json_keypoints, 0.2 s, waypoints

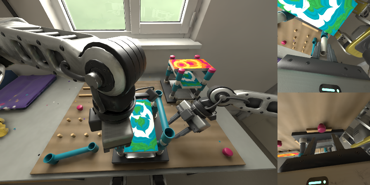R 285 -156 76, -15 55 -82, -97 -26 0, 50. L 218 62 200, -5 20 -98, -97 -25 0, 20. Base. Head -2 45. Camera 121 -3 463, 71 -3 -71, -4 -100 0
{"right": {"points": [303.2, -222.6, 174.0, 318.9, -147.1, 75.6, 251.2, -165.2, 75.8]}, "left": {"points": [223.9, 38.0, 317.7, 198.3, 56.8, 200.3, 237.1, 67.0, 200.3]}, "base": [0.0, 0.0, 0.000], "head": [-0.037, 0.784]}

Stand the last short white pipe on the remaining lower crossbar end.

{"left": {"points": [224.9, 39.0, 310.7, 209.1, 60.3, 193.3, 228.4, 65.4, 193.3]}, "base": [-0.1, 0.0, 0.000]}
